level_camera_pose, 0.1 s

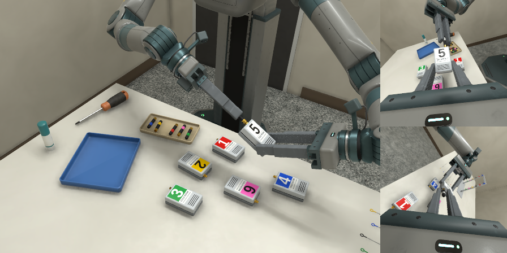R 110 526 663, 72 45 -53, -11 -67 -73, 18. L 180 565 596, -82 38 43, 52 16 84, 49. Camera 702, 0 65 76, 100 0 0
R528632416572545447489433427018 L545641399418538543552516584049

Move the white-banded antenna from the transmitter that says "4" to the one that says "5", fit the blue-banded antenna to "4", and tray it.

R528632416572546447527412461018 L545641399418538543552516584039
